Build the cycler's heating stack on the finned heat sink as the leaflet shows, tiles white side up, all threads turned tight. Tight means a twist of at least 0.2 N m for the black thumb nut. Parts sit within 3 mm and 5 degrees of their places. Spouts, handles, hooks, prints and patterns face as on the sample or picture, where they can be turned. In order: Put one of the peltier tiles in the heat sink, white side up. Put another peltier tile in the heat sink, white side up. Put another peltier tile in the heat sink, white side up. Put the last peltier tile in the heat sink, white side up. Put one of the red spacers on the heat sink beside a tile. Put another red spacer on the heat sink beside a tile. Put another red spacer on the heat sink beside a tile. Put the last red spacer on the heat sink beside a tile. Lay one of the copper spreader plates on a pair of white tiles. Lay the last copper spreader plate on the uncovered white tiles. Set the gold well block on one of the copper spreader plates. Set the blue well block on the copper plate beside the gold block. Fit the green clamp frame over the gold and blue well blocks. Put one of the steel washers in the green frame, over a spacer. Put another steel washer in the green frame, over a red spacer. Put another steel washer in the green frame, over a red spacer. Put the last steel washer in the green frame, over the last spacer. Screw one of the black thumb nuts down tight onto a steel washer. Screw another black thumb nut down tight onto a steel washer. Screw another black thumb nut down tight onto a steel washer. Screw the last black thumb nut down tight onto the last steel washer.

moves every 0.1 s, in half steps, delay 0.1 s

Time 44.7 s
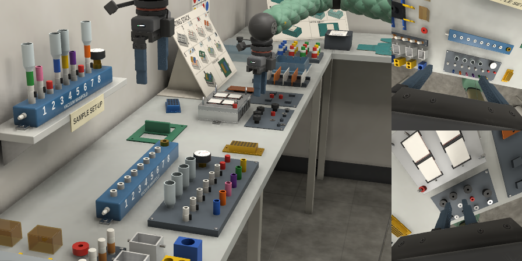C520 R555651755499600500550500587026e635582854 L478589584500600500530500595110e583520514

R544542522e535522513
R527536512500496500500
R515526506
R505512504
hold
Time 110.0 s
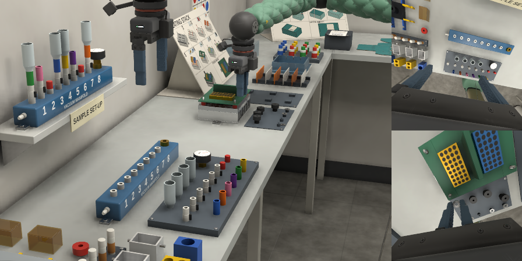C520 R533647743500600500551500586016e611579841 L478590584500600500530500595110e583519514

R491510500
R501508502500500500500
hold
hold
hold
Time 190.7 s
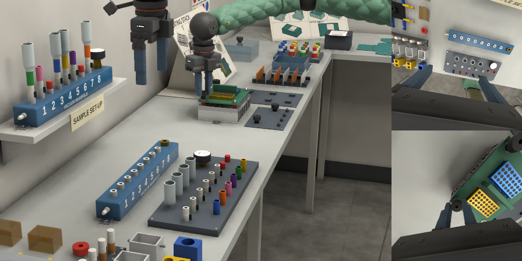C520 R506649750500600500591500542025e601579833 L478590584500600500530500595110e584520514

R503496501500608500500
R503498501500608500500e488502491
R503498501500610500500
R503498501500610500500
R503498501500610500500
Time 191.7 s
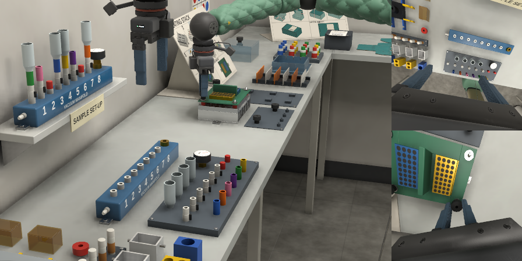C520 R506649750500600500496500400025e601578833 L478590584500600500530500595110e584519514

R503498501500610500500e492502493
R503498501500610500500
R503498501500608500500
R503498501500606500500
R503498501500608500500e488502491
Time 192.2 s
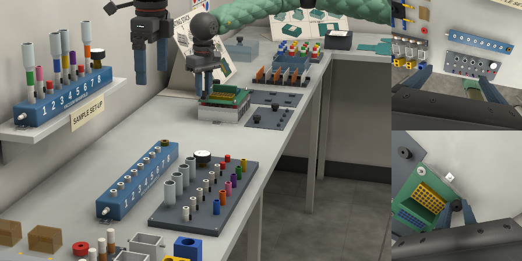C520 R506649750500600500412500452025e601578833 L478590584500600500530500595110e584520514

R503498501500610500500
R503498501500606500500e492498493
R503496501500602500500
R503496501500562500500
R503496501500522500500
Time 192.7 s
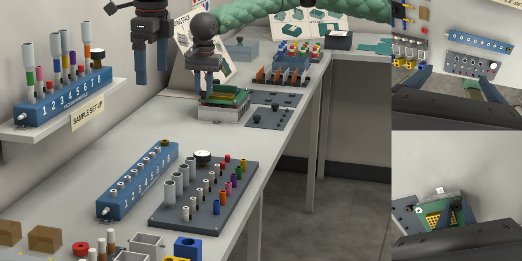C520 R506649750500600500411500545025e601576833 L478590584500600500530500595110e584519514

hold
hold
R503496501500454500510
R503496501500408500509
R503496501500392500500e488506491
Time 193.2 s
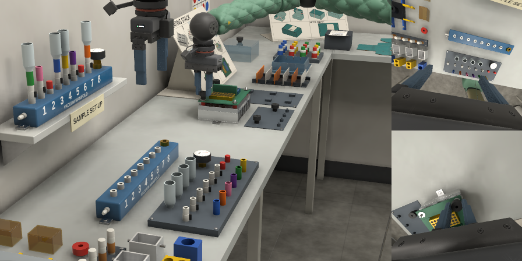C520 R506649750500600500404500527025e601577833 L478590584500600500530500595110e584519514

R503498501500392500500
R503498501500392500500
R502498504500392500500
R502498504500392500500e492504493
R503498501500392500500
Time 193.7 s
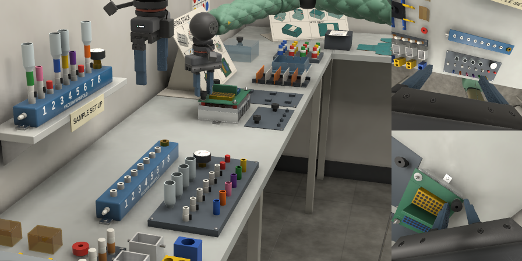C520 R506649751500600500428500431034e601578833 L478590584500600500530500595110e584519514

R503496501500392500500
R503496501500392500500
R503498501498392501500e493508495
R503498501498394501500
R503498501500392500500
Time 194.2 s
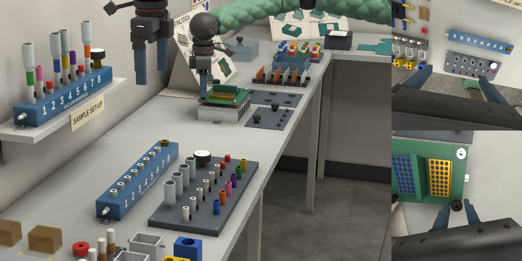C520 R506649750500600500522500402034e601578833 L478590584500600500530500595110e584519514

R503500501500394500500e492506493
R503496501500390500500
R503496501500390500500
R503496501498394501500
R503498501498392501500e492504493
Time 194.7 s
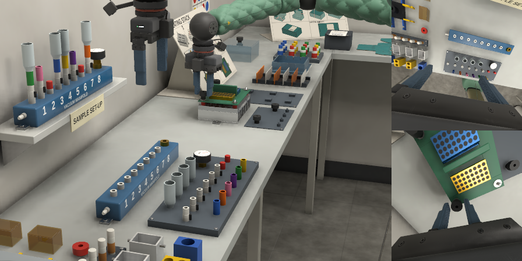C520 R506649750500600500595500469034e601580833 L478590584500600500530500595110e584520514

R503498501501392502500
R503496501501390502500
R503498501500394500500
R501498502500392500500e488504491
R501498502500392500500
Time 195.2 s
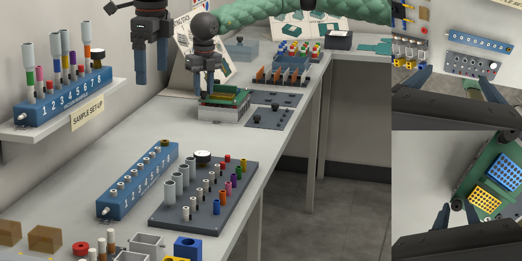C520 R506649750500600500576500565034e601579833 L478590584500600500530500595110e584519514

R503496501500390500500
R505498502500392500500
R504496503500394500500e492502493
R501496502500390500500
R500496500501406502482
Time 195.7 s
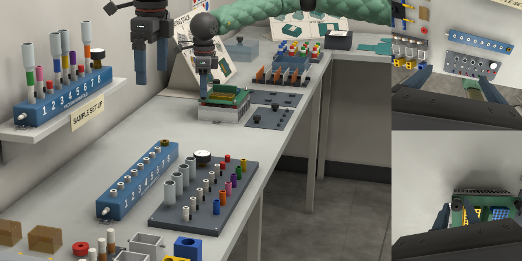C520 R506649751500600500484500599034e601580833 L478590584500600500530500595110e584520514

R503498501500482500500
R504498503500564500500
R504498503500602500500e488502491
R504498503500608500500
R503498501500608500500
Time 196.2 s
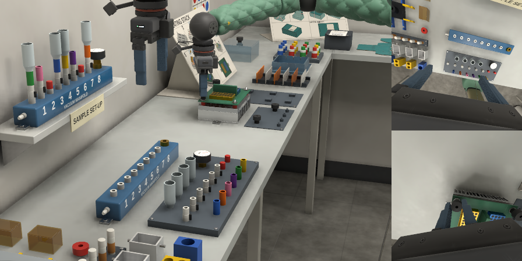C520 R506649750500600500510500600025e601580834 L478589584500600500530500595110e584518514

R504498500500608500500e492504493
R504498500500610500500
R504498500500610500500
R503498501500608500500e492500493
R503498501500606500500
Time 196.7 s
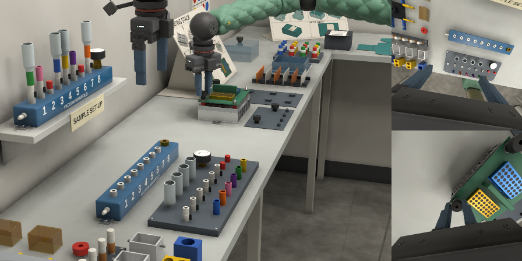C520 R506649751500600500591500542025e601579833 L478590584500600500530500595110e584519514

R503498501500608500500
R502498499500608500500
R502498499500608500500e488504491
R502498499498606501500
R502498499498610501500e492498493
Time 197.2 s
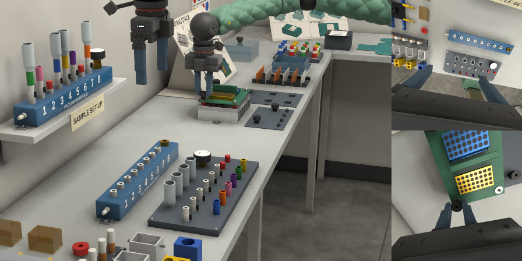C520 R506649751500600501583500444025e601579833 L478590585500600500530500595110e584519514

R500498500498608501500
R500498500500608500500
R500498500498610501500
R500498500498606501500
R501498502498608501500e492500493
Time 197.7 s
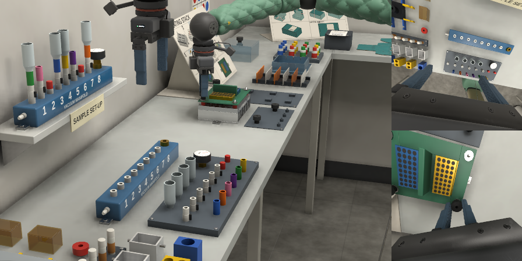C520 R506649750500600500495500400025e601579833 L478590584500600500530500595110e584519514

R501498502498608501500
R501498502500608500500
R501498502500608500500
R501498502500606500500e492498493
R501498502500610500500
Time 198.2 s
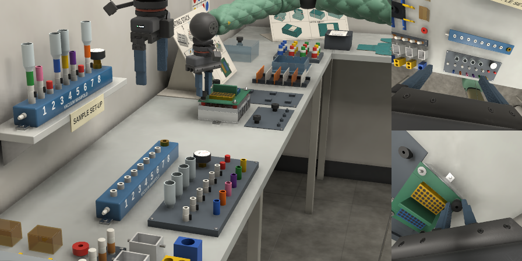C520 R506649750500600500413500451025e601577833 L478590584500600500530500595110e584519514

R501498502500610500500
R502498504500610500500
R502498504500602500500
R502498504500564500500
R504498503500524500500
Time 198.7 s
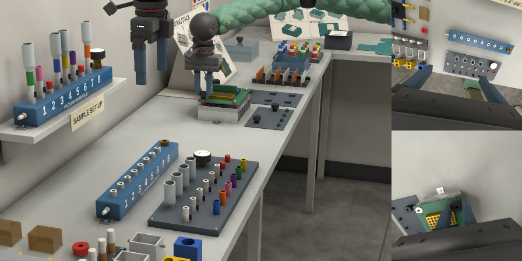C520 R506649750500600500410500544025e601577833 L478590584500600500530500595110e584519514

hold
hold
R504498503500454500510e492500493
R504498503500408500509
R502498504501392502500
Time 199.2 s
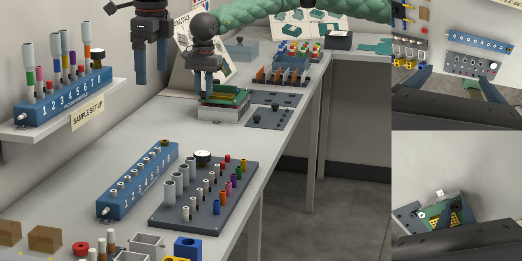C520 R506649750500600500404500527035e601577833 L478590584500600500530500595110e584519514

R501496502501390502500
R503496501500392500500e488504491
R502498499500392500500
R503498501500392500500
R504498500500392500500
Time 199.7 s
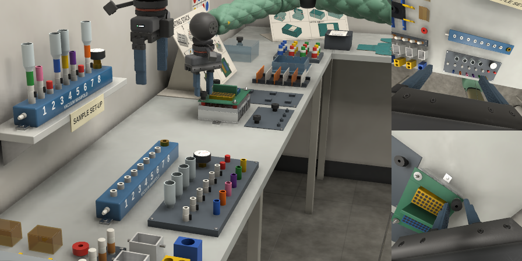C520 R506649750500600500427500431034e601578833 L478590584500600500530500595110e584519514

R503496501500390500500e492504493
R503498501500390500500
R503496501500392500500
R503496501498392501500
R503498501498394501500e493508495
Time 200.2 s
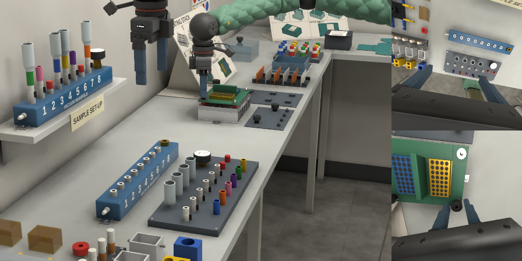C520 R506649750500600500522500402034e601579833 L478590584500600500530500595110e584520514

R504498503501390502500
R503498501501392502500
R503500501500392500500e492504493
R501496502500394500500
R501494502500392500500
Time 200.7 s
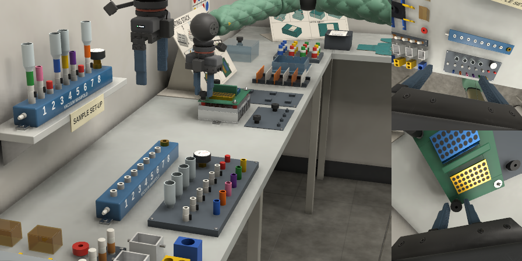C520 R506649750500600500595500468034e601579833 L478590584500600500530500595110e584519514

R503496501500390500500
R503498501500392500500
R503498501500390500500e488506491
R503498501500392500500
R503496501500392500500
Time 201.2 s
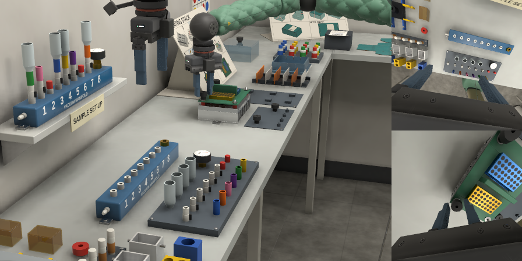C520 R506649750500600500576500565034e601580833 L478590584500600500530500595110e584519514

R504498503500392500500e492508493
R501496502500392500500
R503498501500392500500
R503498501500392500500e492502493
R504498503500406500482
